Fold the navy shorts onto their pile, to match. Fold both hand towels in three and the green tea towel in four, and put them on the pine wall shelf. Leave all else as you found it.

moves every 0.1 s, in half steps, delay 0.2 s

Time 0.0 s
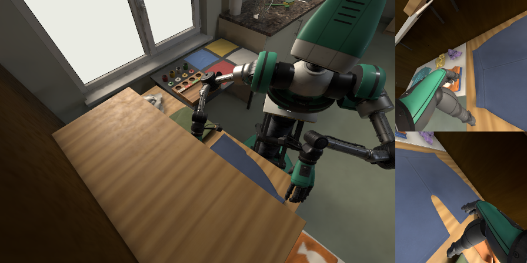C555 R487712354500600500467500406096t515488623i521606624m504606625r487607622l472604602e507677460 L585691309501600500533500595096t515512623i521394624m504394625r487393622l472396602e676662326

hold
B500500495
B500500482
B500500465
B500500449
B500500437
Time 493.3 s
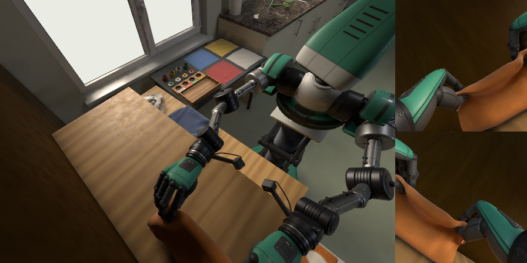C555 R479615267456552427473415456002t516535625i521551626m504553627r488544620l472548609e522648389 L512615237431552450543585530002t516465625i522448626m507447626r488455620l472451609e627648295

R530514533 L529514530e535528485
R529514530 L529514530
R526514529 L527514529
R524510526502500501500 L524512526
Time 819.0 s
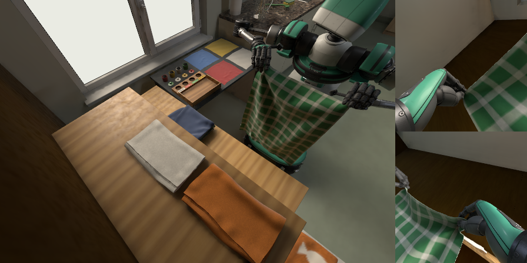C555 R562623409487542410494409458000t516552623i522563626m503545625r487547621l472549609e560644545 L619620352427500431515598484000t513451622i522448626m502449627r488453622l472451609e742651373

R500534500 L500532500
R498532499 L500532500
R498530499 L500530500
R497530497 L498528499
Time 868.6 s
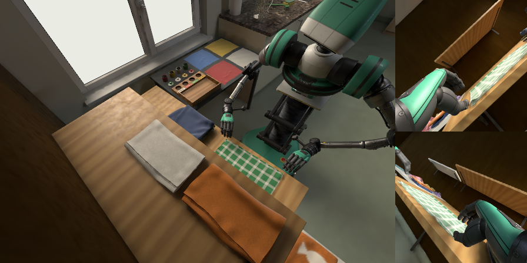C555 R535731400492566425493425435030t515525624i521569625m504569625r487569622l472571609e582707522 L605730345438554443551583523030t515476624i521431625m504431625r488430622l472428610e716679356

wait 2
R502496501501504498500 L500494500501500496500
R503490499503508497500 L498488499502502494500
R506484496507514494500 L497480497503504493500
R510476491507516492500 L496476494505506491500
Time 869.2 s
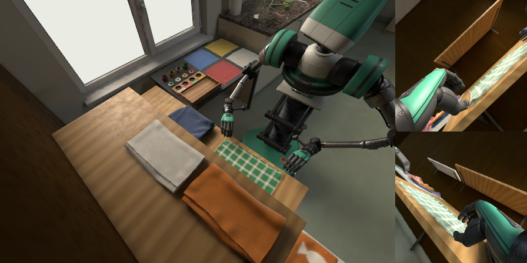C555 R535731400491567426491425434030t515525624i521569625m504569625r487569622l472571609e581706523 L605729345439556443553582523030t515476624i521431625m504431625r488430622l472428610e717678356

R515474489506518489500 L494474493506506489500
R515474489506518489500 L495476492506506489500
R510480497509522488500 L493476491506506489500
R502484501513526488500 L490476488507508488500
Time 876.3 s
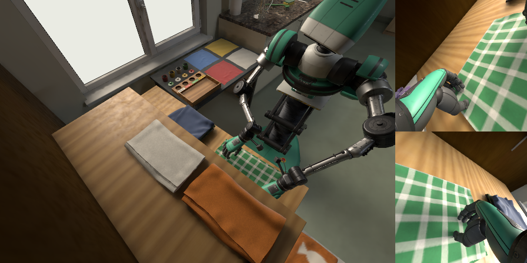C555 R535736367497600499407497463030t515525624i521569625m504569625r487569622l472571609e559698463 L569737311496600499592504539029t515475624i521431625m504431625r488430622l472428610e661646344

R498500499500496500500 L501502503
hold
hold
Lt501502501
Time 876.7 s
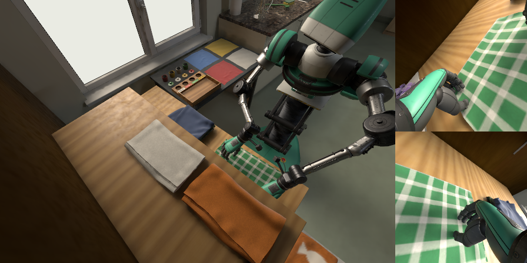C555 R534736366497600499408497460030t515525624i521569625m504569625r487569622l472571609e559698463 L569737312496600499591504541029t514474624i521431625m504431625r488430622l472428610e661645344

hold
L500500500
R500496500 L500496500
R500490500500502500500 L500490500t501503500e510502497
R500488500500504500500 L500486500500502500500t501502500e515506495
R504488501500508500500 L499484497500508500500t500501500e517512496
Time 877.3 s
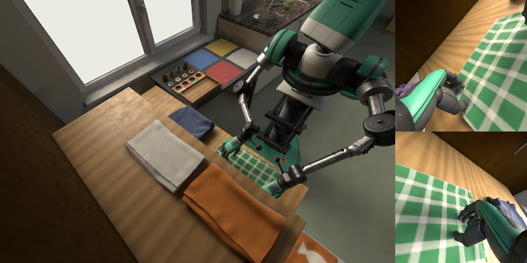C555 R534735366497600499408497461030t515525624i521569625m504569625r487569622l472571609e559698463 L569736312496600499591504541031t515476625i521431625m504431625r488430622l472428610e662645343

R512492507500514500500 L495488496500514500500t500499500
R522494510498520499500 L490490492500518500500
R533498514500522500500 L486496491500522500500
R537498516500522500500 L483496487500522500500
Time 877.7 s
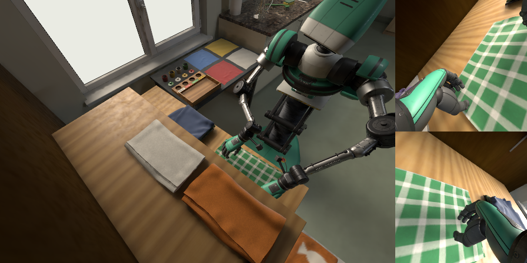C555 R536734368497600499405497469030t515525624i521569625m504569625r487569622l472571609e560698462 L568734311497600499594503533030t515476625i521431625m504431625r488430622l472428610e664648343

R539500517500522500500 L483498489500522500500
R537500514500524500500 L482500491498522499500
R538500512502524501500 L481502493498524499500
R534502511502522501500 L481504495500522500500
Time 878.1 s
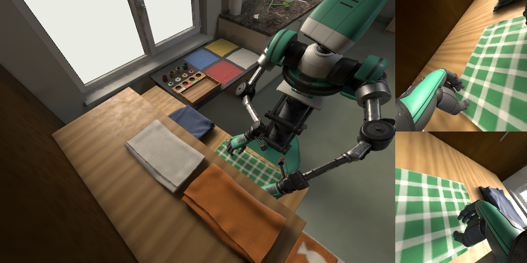C555 R543734371497600499401496485030t515525624i521569625m504569625r487569622l472571609e564701461 L565734309497600499598503518030t515476625i521431625m504431625r488430622l472428610e661656345

R525504507502518501500 L486506497499518502500
R514506503500512500500 L492508499499514502500
R506508502501506498500 L496512500
R502510501 L500512500
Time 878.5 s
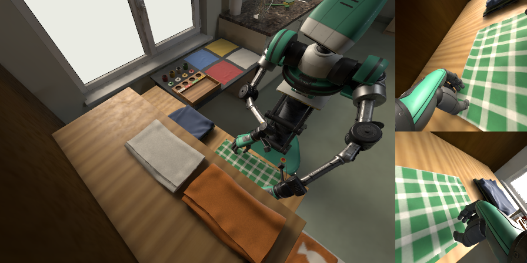C555 R549734372496600499400496498030t515525624i521569625m504569625r487569622l472571609e568702458 L561735308497600500600503505030t515476625i521431625m504431625r488430622l472428610e655661348

R500506500 L500506500
hold
hold
hold
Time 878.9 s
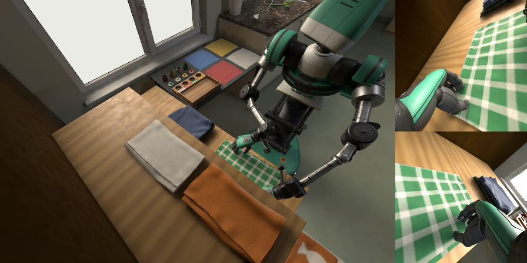C555 R549736372497600500400497499030t515525624i521569625m504569625r487569622l472571609e569702458 L561737308496600500600504504030t515476625i521431625m504431625r488430622l472428610e654663349

hold
L500500500
R500502500 L500502500
hold
L500502500
L500502500
L502504501
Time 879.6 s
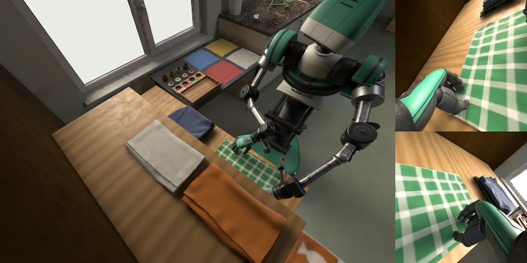C555 R549736372497600500400497498030t515525624i521569625m504569625r487569622l472571609e569702458 L561737308496600500600504504030t515476625i521431625m504431625r488430622l472428610e654663349

R500502500 L502504501
Lt499499499
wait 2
Lt500501500
R499502502 Lt500497500i500502500m500501500r500505500l500505500
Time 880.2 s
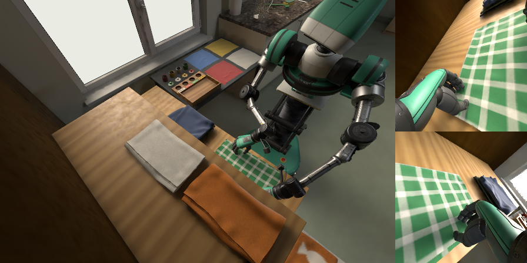C555 R549736372497600500400497498030t515525624i521569625m504569625r487569622l472571609e569702458 L561737308497600500600503504030t515475624i521431625m504431625r488430622l472428610e654663349

Lt501492499i500504499m500502499
Lt501488498i500506499m500503499
Lt501491498r500503500l500503500
Lt500497500i500502500
R500502500t499499501 Lt500502501m500501501r500503500l500503500
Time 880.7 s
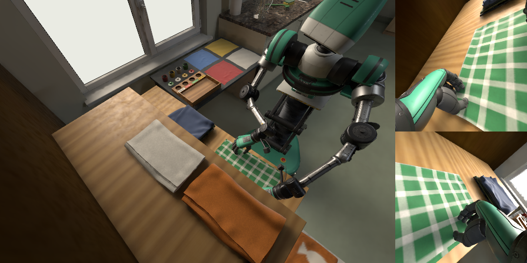C555 R549736372497600500400497498029t515525624i521569625m504569625r487569622l472571609e569702458 L562738308497600500600503504018t516467623i521435624m504433624r488435622l472433610e654663349

Lt499504501
Lr500502500l500502500
Lm500501500r500502500l500502500
R498502499 Lt500502501
R496502499499498502500 L500502500500498500500t500502501i500499501
R492502499499496502500 L502502501500496500500t500503501
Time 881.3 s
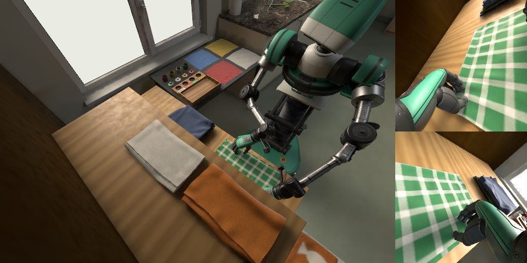C555 R549736372497600500400497499030t515525625i521569625m504569625r487569622l472571609e569702458 L561738308496600500600504504018t515468623i521436625m505434625r488439622l472438610e654663349

R490502498500492500500t500500499 L506502500500492500500
R486502497502490501500 L508504501500490500500t500502501i500501500r500501500
R484502496501488503500 L507504503500490500500l500501500
R482502496499488502500t500502500 L509504504501488498500m499501500
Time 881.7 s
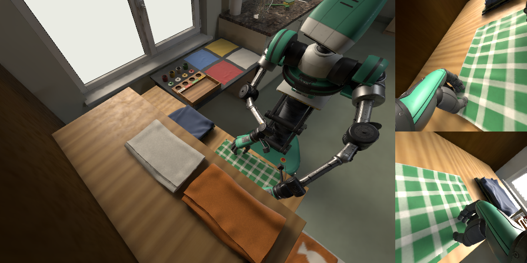C555 R547736372497600500400497494031t515523624i521569625m504569625r487569622l472571609e568702459 L562738308496600499600504509018t515468623i521435626m505435625r488440622l472438610e656662348

R481500495499488502500 L509504504500488500500
R481500493500488500500t501504500i500499500m500499500r500496500l500496500 L509504504500488500500r500501500
R481502493500488500500t501508498i500496499m500498499r500494500l500494500 L509504504500488500500i500501500m500501500
R481502493500488500500t501509498m500497499 L511504504500488500500l500501500
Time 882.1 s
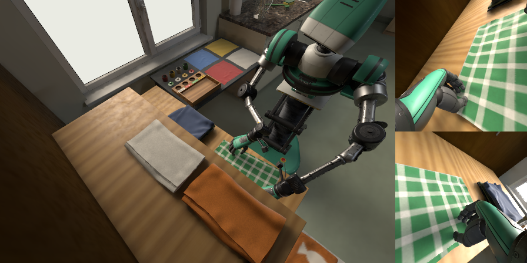C555 R544736371496600500401496485030t515524625i521569625m504569625r487568622l472571609e565701460 L564738309496600499599504517016t515467624i521436625m504435625r488441622l472439610e659660346

R482500496499488502500t501505499m500498500 L511504504500488500500
R483500494497486501500t500500501 L511504506501488498500t500502501
R484500492500486500500i500501501r500499500l500499500 L509504505501488498500r500501500
R483500494500488500500l500498500 L509504505500488500500i500501500m500501500
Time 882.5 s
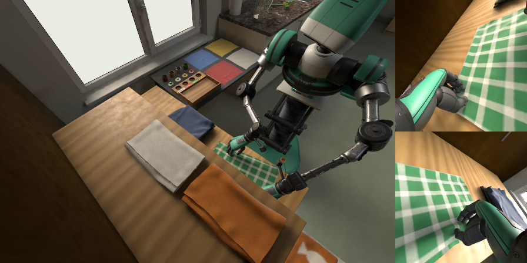C555 R540736370496600499403496477021t516530623i521565624m504567625r487563622l472565609e563701462 L566738310497600499597504525015t515467624i521437626m504436625r488441622l472440610e662656344

R483502494500490500500i500500501m500499500r500498500 L509504505500488500500l501501500
R484502492500490500500r500498500l500498500 L509504505502488501500
R484502492500488500500i500498500r500498500 L506504507502490501500t500502500m500501500r500501500
R484502492499488502500m500499500r500498500l500498500 L506504507501490498500i500501499
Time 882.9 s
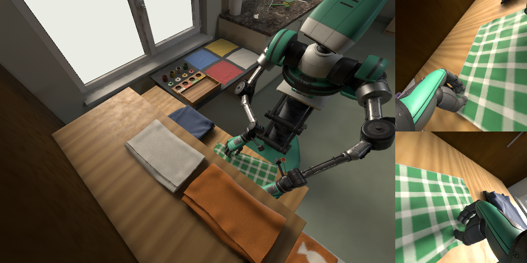C555 R537736368496600499405496469023t515528624i521566625m504566625r487561622l472563609e561699462 L567738311497600498594504533014t515466624i521437626m504437625r488442622l473441610e663652343

R484502492499490502500 L506504507501490498500i500501500
R484502492498490499500m500499500 L506504507500490500500
R486502493498490499500 L505504504500490500500t501502501
R489502494500492500500 L505504504500492500500
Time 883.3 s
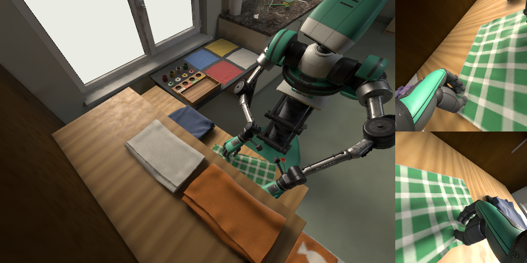C555 R533736366497600498408496461022t515528624i521564625m504565625r487560622l472562609e560698463 L569738312496600498591504541013t514466623i521438626m504438625r488443622l473441610e663649343

R493502495 L503504503501494498500
R495502496500498500500 Ll500501500
hold
hold
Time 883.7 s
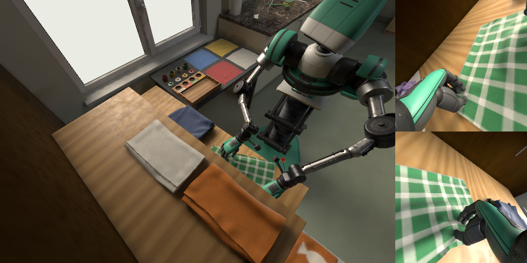C555 R532736365497600499409496458022t515528624i521564625m504565625r487560622l472561609e559698463 L569738312497600498590503544013t515465623i521438626m504438625r488443622l473441610e663648343

L499504502500500500500
hold
hold
hold
R498502499499498502500
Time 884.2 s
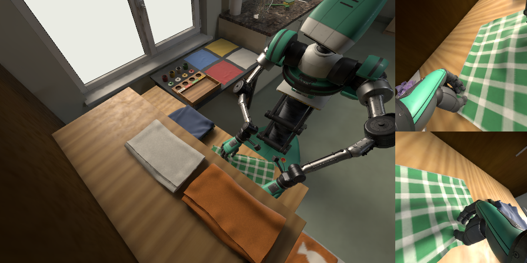C555 R532736365497600498409496458022t515528624i521564625m504565625r487560622l472561609e559698463 L569738312497600498590504544013t515465623i521438626m504438625r488443622l473442610e663648343

R496502499 L502502501500498500500
R493502495500494500500 L503502503500494500500
R489502494500492500500 L503504503500492500500
R486502493500490500500 L502504505500490500500m500501500
R483502489500490500500 L504504506501488498500
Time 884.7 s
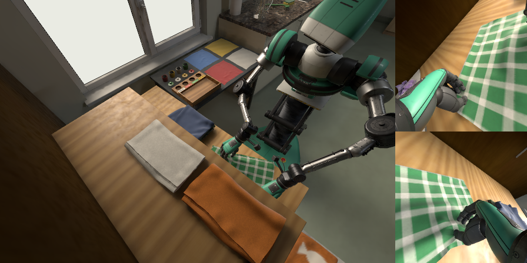C555 R531736365496600498411496454022t515528624i521564625m504565625r487560622l472561609e558697463 L570738312497600498588504547013t515466624i521438626m504438625r488443622l473442610e663647343

R481502489500488500500 L505504508501488498500i500501500
R481500489500488500500 L505504508500488500500r500501500
R483500489500486500500 L505504508500486500500
R483502487497486501500 L505504510500486500500
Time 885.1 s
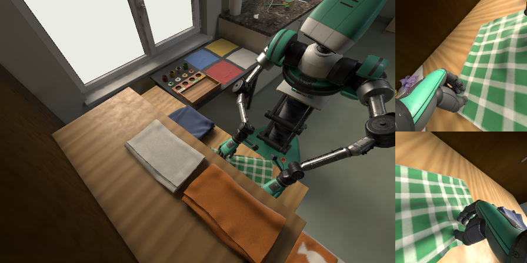C555 R528736363497600498415496448022t515528624i521564625m504565625r487560622l472561609e557696463 L570738314497600498585503553012t515466624i521438626m504439625r488443622l473442610e664647343

R483500487497486501500 L507504511500486500500
R481500487500486500500 L506504513501486498500
R481502487500486500500 L506504513501486498500
R483502487500484500500 L505504515500486500500
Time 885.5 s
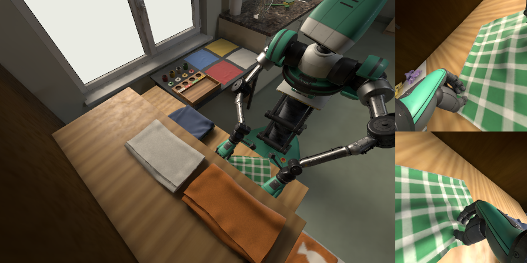C555 R524736360497600498421496439022t515528624i521564625m504565625r487560622l472561609e556694462 L572738315497600498578504562012t515466624i521439626m504439625r488444622l473442610e665647343

R483502487500484500500 L507504515500484500500
R483502487500486500500 L506504517500484500500
R484500485497486501500 L504504517500484500500
R485500488497484501500 L504504518503484499500
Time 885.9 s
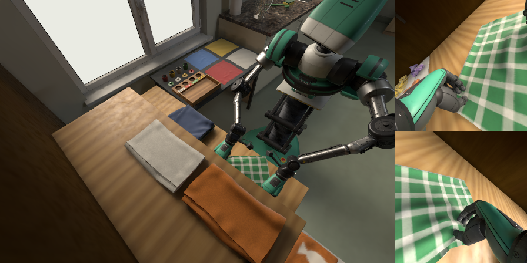C555 R521736358497600498427497432022t515528624i521564625m504565625r487560622l472561609e554692460 L573738318497600497572504569012t515466624i521439626m504439625r488444622l473442610e665648342

R485502488498484499500 L505504521503484499500
R485502488500484500500 L506504524500484500500
R487500489500484500500 L506504524500484500500
R487502489500484500500 L506504524501484498500
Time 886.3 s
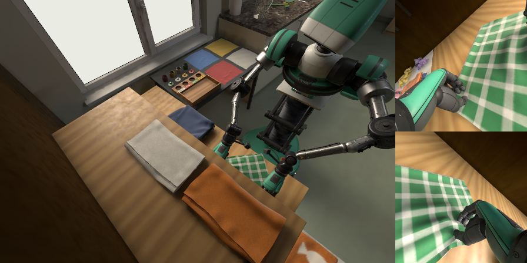C555 R518736355498600497435496424022t515528624i521564625m504565625r487560622l472561609e553690459 L574738321498600498564503577012t515466624i521439626m504439625r488444622l473442610e665648342

R489502489498484499500 L504504523501484498500
R491500490497486501500 L504504523500486500500
R493500491499486502500 L504504523500486500500
R493502491500486500500 L506504524501486498500
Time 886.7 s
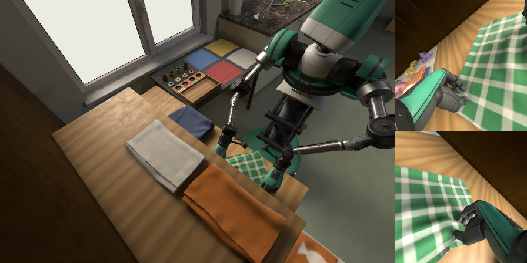C555 R516736353498600497444497417021t515528624i521564625m504565625r487560622l472561609e553688457 L575737326498600497555504583012t515466624i521439626m504439625r488444622l473442610e664649343

R493502491500488500500 L505504521501488498500
R494502493500490500500 L505504521501490498500
R498502495500490500500 L504504518500490500500
L501504513
